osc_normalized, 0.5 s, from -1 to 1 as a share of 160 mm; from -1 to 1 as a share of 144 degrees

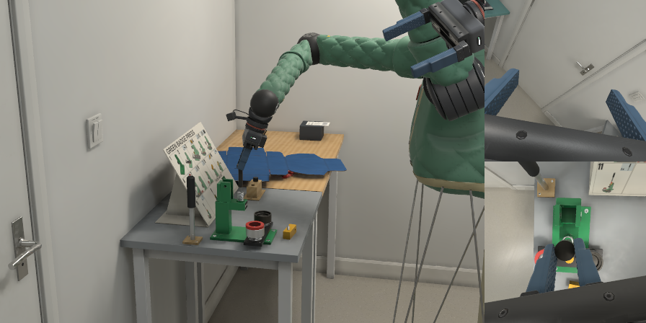R 690 -40 242, 34 8 -94, 24 -97 0, 23. L 219 764 703, 88 24 -40, 41 -82 41, 110. Base. Camera 234 1937 842, 21 -94 -28, -98 -22 -1

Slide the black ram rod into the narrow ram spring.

[-0.001, 0.007, -0.048, 0.003, -0.002, 0.003, 0.99, -0.002, -0.008, 0.005, 0.000, 0.000, 0.000, -1.00, 0.000, 0.000, 0.000]
